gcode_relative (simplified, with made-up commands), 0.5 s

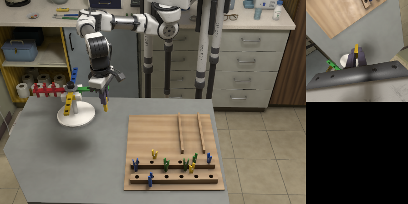R 767 -7 248, 0 0 -100, 99 15 0, 8. Base. Camera 1532 569 1030, -69 -34 -64, -44 90 0

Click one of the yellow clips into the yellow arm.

G91 G1 X-15.0 Y-114.7 Z8.9 A0.1 B0.0 C11.4 S5.4
